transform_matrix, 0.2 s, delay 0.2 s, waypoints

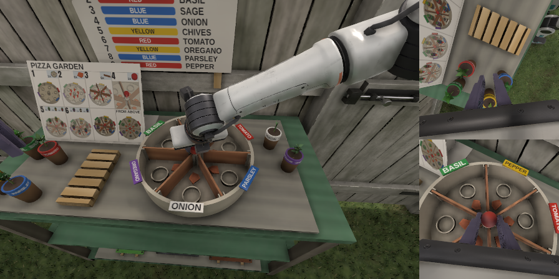R 519 6 113, 50 9 -86, 19 -98 0, 38. L 505 495 169, 0 0 -100, -93 -37 0, 22. Base. Head -5 46. Camera 150 -7 524, 69 -6 -72, -9 -100 0
right matrix: 0.845 0.192 0.498 0.519 0.167 -0.981 0.095 0.006 0.507 0.003 -0.862 0.113; gripper: 0.038
left matrix: 0.369 -0.929 0.001 0.505 -0.929 -0.369 -0.003 0.495 0.003 0.001 -1.000 0.169; gripper: 0.022
base: 0.000 0.000 0.000
head: -0.088 0.803

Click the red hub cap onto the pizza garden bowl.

right matrix: 0.848 0.201 0.490 0.519 0.175 -0.980 0.098 0.006 0.499 0.002 -0.866 0.115; gripper: 0.000
left matrix: 0.369 -0.929 0.000 0.506 -0.929 -0.369 -0.003 0.494 0.003 0.001 -1.000 0.170
head: -0.084 0.800
